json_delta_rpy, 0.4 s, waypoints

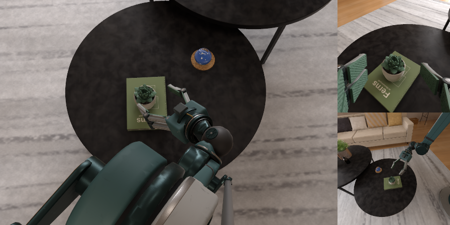R 861 332 541, 10 82 -56, 99 -12 0, 114. Camera 566 30 1575, 26 23 -94, 67 -75 1

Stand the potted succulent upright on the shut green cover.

{"arm": {"position": {"x": -1.1, "y": -9.5, "z": 12.5}, "rotation": {"roll": 0.4, "pitch": 0.0, "yaw": 0.2}}}
